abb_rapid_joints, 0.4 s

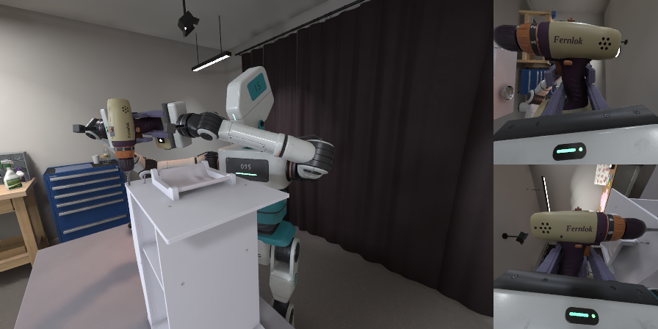R joints 84 49 -38 75 -32 78 51, 481 -169 686, 2 100 1, -9 1 -100, 60. L joints 110 17 -81 83 -16 23 48, 446 -209 698, 1 -100 5, 18 5 98, 47. Torso joints 401. Base. Camera 911 389 703, -87 -44 -22, -44 90 -3
T_ROB_R: MoveAbsJ [84.0,49.3,-37.6,75.2,-32.3,78.0,50.9], vmax, fine, tool0;
T_ROB_R: g_MoveTo 60.4;
T_ROB_L: MoveAbsJ [110.2,16.6,-80.9,82.7,-15.9,23.4,47.6], vmax, fine, tool0;
T_ROB_L: g_MoveTo 46.9;
Set_torso [401.3];
Set_base [0.0,0.0,0.0];

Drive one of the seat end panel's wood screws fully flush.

T_ROB_R: MoveAbsJ [82.0,49.6,-38.0,75.9,-32.2,77.2,51.1], vmax, fine, tool0;
T_ROB_R: g_MoveTo 50.5;
T_ROB_L: MoveAbsJ [109.8,16.7,-81.3,82.5,-15.1,23.9,48.9], vmax, fine, tool0;
T_ROB_L: g_MoveTo 37.0;
Set_base [0.0,0.1,0.0];
